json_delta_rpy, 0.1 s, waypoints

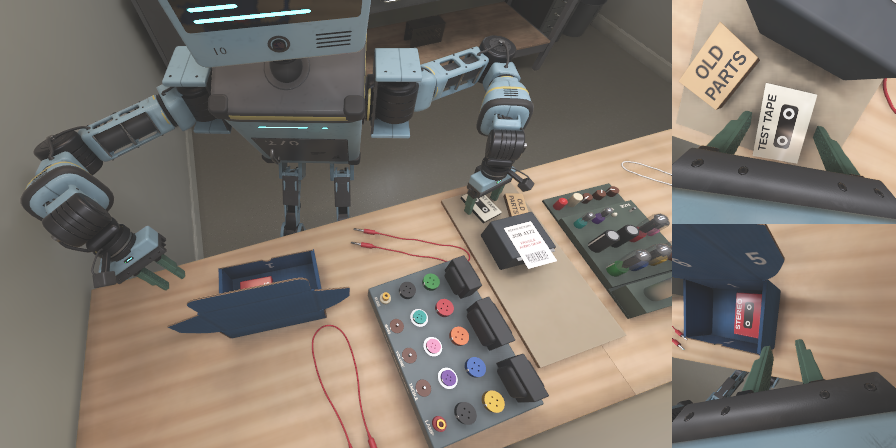R 523 -236 159, 15 38 -91, 56 -79 -24, 32. L 212 523 30, 13 8 -99, 52 -86 0, 86. Base. Camera 744 155 795, -50 -6 -86, -6 100 -3

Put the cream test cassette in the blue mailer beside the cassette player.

{"right": {"position": {"x": 0.0, "y": 0.0, "z": -0.1}, "rotation": {"roll": -0.2, "pitch": -0.3, "yaw": -0.4}}, "left": {"position": {"x": -0.1, "y": -0.1, "z": 0.4}, "rotation": {"roll": 0.2, "pitch": 0.0, "yaw": -0.3}, "grip": 0.75}, "base": {"forward": 0.1, "left": 0.5, "turn_left": 0.0}}
